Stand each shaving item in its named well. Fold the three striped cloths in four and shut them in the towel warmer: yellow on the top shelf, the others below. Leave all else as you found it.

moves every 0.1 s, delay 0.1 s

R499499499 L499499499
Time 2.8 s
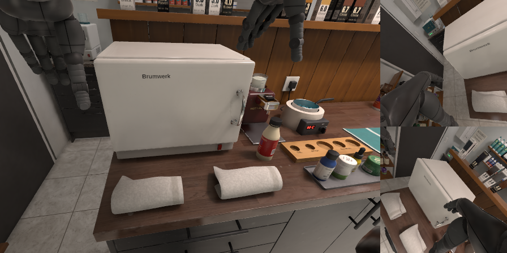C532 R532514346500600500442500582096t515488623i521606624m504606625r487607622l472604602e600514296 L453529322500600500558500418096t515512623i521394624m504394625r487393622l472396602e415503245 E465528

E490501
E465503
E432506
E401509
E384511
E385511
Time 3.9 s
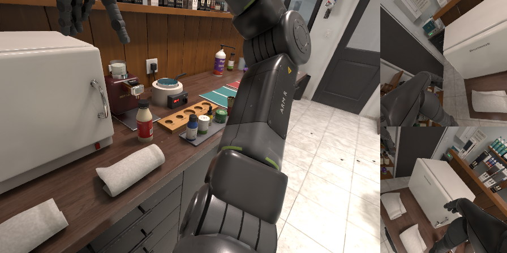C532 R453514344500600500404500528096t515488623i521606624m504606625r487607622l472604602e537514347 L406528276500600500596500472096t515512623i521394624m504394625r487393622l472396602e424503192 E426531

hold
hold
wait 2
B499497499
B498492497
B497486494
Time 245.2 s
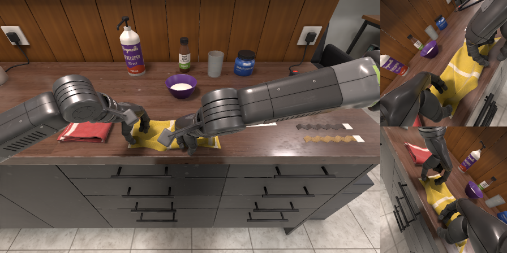C544 R494602335500600500450500587015t514532624i524562626m506562626r490540566l478539559e581529304 L457602348500600501459501409036t515479624i524428625m506428625r490459566l479461559e380572286 E500539

hold
R501499499
hold
Lt500498500i500502500m500503500
R501499502 L501499501t500496500i500504500m500505500
R501499505 L501499503i500504500m500505500
R501499509 L501499506t500497500i500504500m500505500
R501499511 L501498508t500497500i500504500m500503500
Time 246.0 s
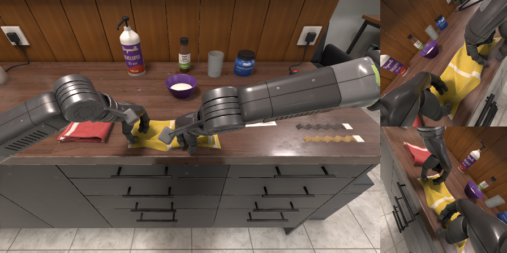C544 R494602336500600500450500587015t514532624i524562626m506562626r490540566l478539559e581529304 L456603349500600501459501409028t515475624i524432625m506433625r490459566l479461559e380572286 E500539

R501499513 L502498509t500497500
R501499514 L502498509t500501500i500499500
R501499515 L502499510500501501500t500494499i500503500m500504499r500500499
R501499515 L501499511t499499500i500501500m501500500r500501500
R501499515e497499501 L502499510500500500500t500494499i500503499m500503499
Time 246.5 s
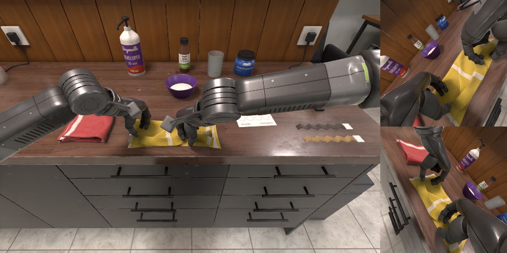C544 R494602344500600499450501587015t514532624i524562626m506562626r490540566l478539559e581531305 L457602354500600500458500409020t516471624i524435625m506437625r490459565l479461559e383573288 E500539

R501499515 L502498510t500501500i500499500m500498500r500500501
R501499515 L502498510t500501501e505496506
R501498515 L501498511m500498501
R501498515 L502499511
R501499515 L502498510
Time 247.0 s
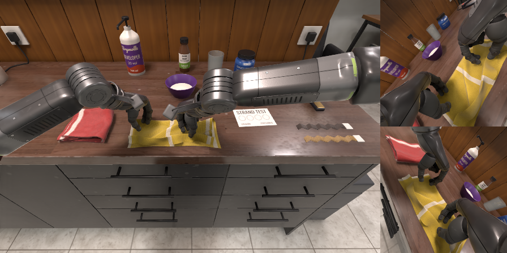C544 R494602352500600500450501587015t514532624i524562626m506562626r490540566l478539559e579531305 L457602360500600500459500409021t515471625i524435625m506435625r490460566l479461559e385571291 E500539

R501499515 L501499510
R501499515 L501498510
R501499515501499501500 L502498510
R502499515 L502497510500501501500
R502498515 L502495509
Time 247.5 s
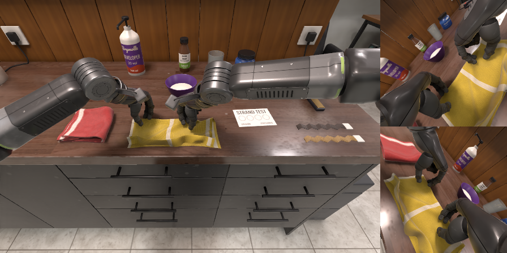C544 R494602360500600500449500586015t514532624i524562626m506562626r490540566l478539559e577534307 L458602365500600500459500409021t515471625i524435625m506435625r490460566l479461559e388571294 E500539

R502496514 L502492507500501500500
R504492511e497498501 L501490505500501500500
R506488509 L501488504500502500500
R507485507 L501488504501502500500
R508486505 L501490504500502500500
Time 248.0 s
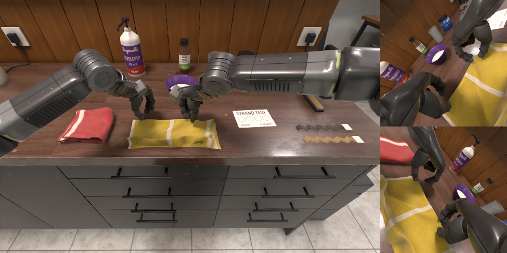C544 R496599367500600500449500586015t514532624i524562626m506562626r490540566l478539559e576535307 L458599369500600500456499410021t515471625i524435625m506435625r490460566l479461559e391570296 E500539

R507487505 L501490504
R505489504 L502491503500501500500
R504492502 L501493501
R503494500 L500495500
hold
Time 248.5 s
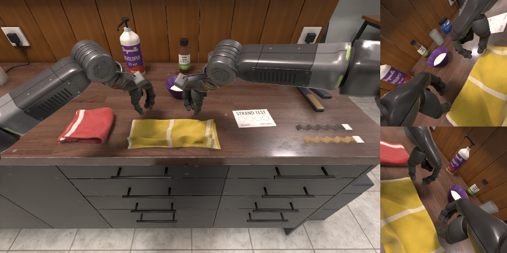C544 R498594369500600500449500586015t514532624i524562626m506562626r490540566l478539559e577533306 L458595371500600500454499411021t515471625i524435625m506435625r490460566l479461559e392568298 E500539

hold
hold
hold
L501499499
L502499499
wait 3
R502498496500502500500t501495500i500504500m500505500 L500499495501499500500t500505500i500495500m500495500
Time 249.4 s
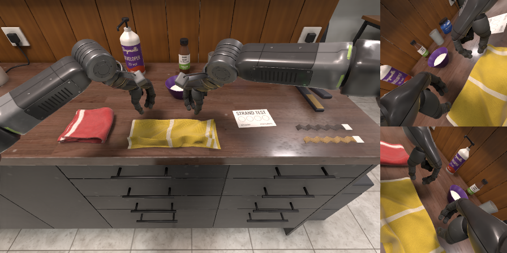C544 R499594369500600500449500586015t514532624i524562626m506562626r490540566l478539559e578533306 L459595371500600500455499411021t515471625i524435625m506435625r490460566l479461559e393568298 E500539

R504498492500504500500t501489500i500510500m500511500 L499498490501497500500t500508500i500492500m500492500
R507498487501506500500t500490500 L498498485501495500500
R509498485501507500500 L498497481501493499500
R511498482501509500500e508490493 L499497478501491499500
R511498481501510500500e508488492 L498497477501490500500
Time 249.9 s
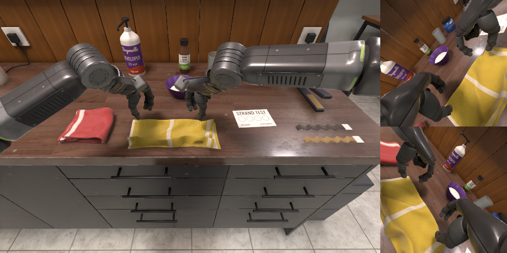C544 R501594364500600501457499590036t515522624i524572626m506573626r490540566l478539559e580531305 L458594365501600501462501408036t515479625i524427625m506428626r490460566l479461559e389568295 E500539

R511498480501510500500e508489492 L498497476501490500500
R511498480501510500500 L498497476501491500500
R510502479501510500500 L498501477501491500500
R508504480501510500500 L499504479500490500500
R506508481500509500500 L499509481500490500500
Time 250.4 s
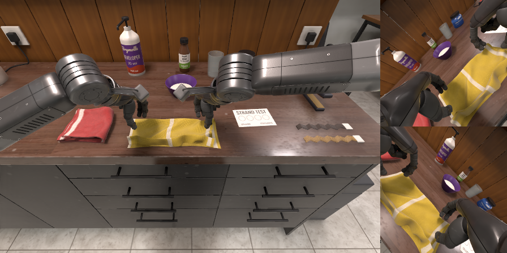C544 R506593355500600504474496597036t515521624i524572626m506573626r490540566l478539559e585526301 L457594354501600504478504402037t515479625i524427625m506427626r490460566l479461559e385568291 E500539

R505512483500509500500 L499512483500491500500
R503515488500506500500 L500515488500494500500e496504496
R501516493500503500500 L501515494
R500514497e496505504 L501513497
R500510499e498501502 L500509499
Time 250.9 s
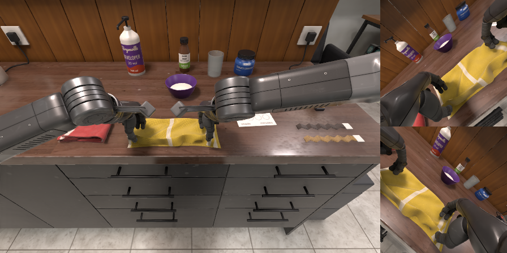C544 R508600349500600504485496599036t515521624i524572626m506573626r490540566l478539559e585527301 L456601348500600504489504401037t515479625i524427625m506427626r490460566l479461559e383570289 E500539

R500504499e498500501 L500504499
Re499502501
R501499499
hold
L501499499
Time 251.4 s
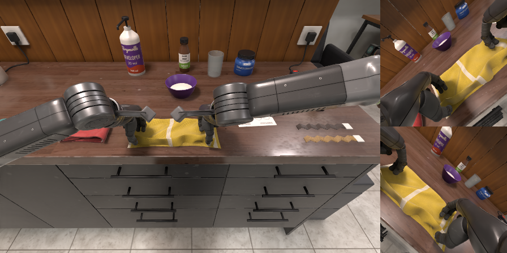C544 R508602349500600504485496599036t515521624i524572626m506573626r490540566l478539559e584528302 L456603348500600504489504401037t515479625i524427625m506427626r490460566l479461559e383572289 E500539

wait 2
R501500499
L501500499
R501501499 L501501499
R500501499 L501502499
R500501499 L500501499
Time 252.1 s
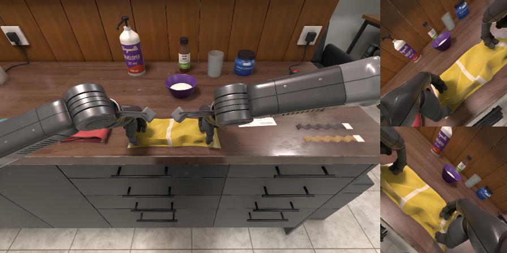C544 R508603349500600504485496599036t515521624i524572626m506573626r490540566l478539559e584528302 L456603348500600504489504401037t515479625i524427625m506427626r490460566l479461559e383572289 E500539

R500501499 L500501499
R501501499 L500501499
R501501499 L501501499
R501501499 L501501499
R501501499 L501501499
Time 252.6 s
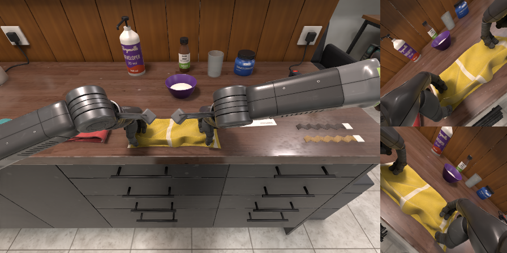C544 R508604349500600504485496599036t515521624i524572626m506573626r490540566l478539559e584529302 L456604348500600504489504401037t515479625i524427625m506427626r490460566l479461559e383573288 E500539

R501502499 L500501499
L500501500
hold
hold
hold
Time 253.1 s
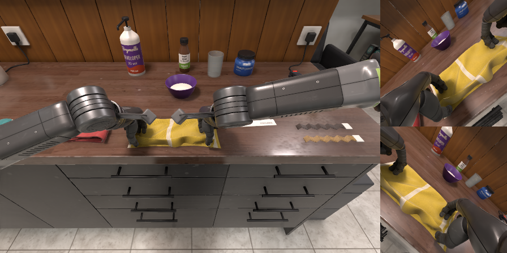C544 R508604349500600504485496599036t515521624i524572626m506573626r490540566l478539559e584529303 L456605348500600503489503401037t515479625i524427625m506427626r490460566l479461559e383573289 E500539

R500501500t500494501i500505500m500505500 L501501500t500505500i500495500m500495500
R500501502t501486500i500511500m500510500 L501501502t500513499i500490500m500489499
R500501503t501481500i500513500m500513500 L501501503t501519499i500486500m500486500
R500501502t501481499 L501500503t501519499i500490500
R500501502t500486499 L501500502t501515499
R500500502 L501500502
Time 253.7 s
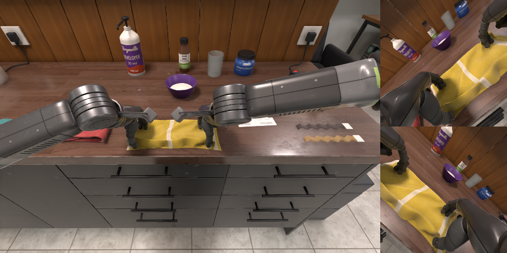C544 R508604350500600503485497599065t515506624i524585626m506585626r490540566l478539559e584529303 L456605349500600503489503401066t515495624i524414625m507414625r490460566l479461559e383573289 E500539

R500500502t500499500m500498500 L501500502t500503500
R500500502t500517501i499495500m500493499r500500498l501500499 L501500502t500492501i500504500m500504499r500500499
R500500502t501530499i499489499m500488498r500500497l501500497 L501500502t500478501i499509500m500509499r500500497l500500498
Rt501534497i499486499m500487497 L501500502t501467499i499514500m499513498
R500501502t501522496i499489498m500489498r500500497l500500497 L500501502i499512499m500511498r500500497l501500497
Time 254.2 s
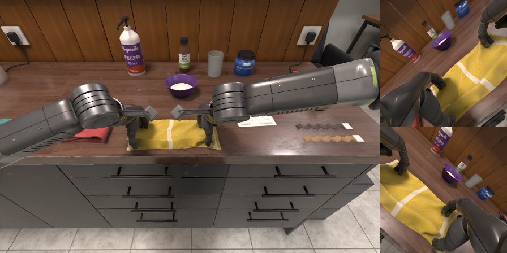C544 R507604352500600503485497599053t515512625i523581626m506579625r491540564l479539558e583530303 L457605351500600503489503401063t515495624i523417625m506417625r490460565l479461559e384573290 E500539

Rt500508498i500491499m500491499r500500497 Lt500511500i501491500m500491501r500500502l500500502
Rt500499501m500494501l500500498 L500500500t499524501r500500502l500500502
Rt499495502i501497501r499500497l501501498 Lt499528500i501486500
Rl501501498 Lt500520499i500496500r500500501l500500501
Ri500499500m500499501r500501498l500501498
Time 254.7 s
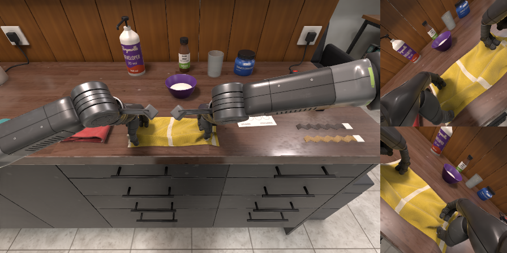C544 R507604352500600504485496599021t516531622i523568624m506566624r490540560l479540554e583530303 L457605352500600503489503401066t515494624i524413625m506414625r490460565l479461559e384573290 E500539

Rt500497501m500499501r500502500
Ri500499500r500501501l500500501 Lt501500500
Rt500497501r500500503l500499503 Lt500497500
Lt500496500
Rr500500503l500499503 Lt500494500
R501501499498500500500 L500501499498500500500t500494500
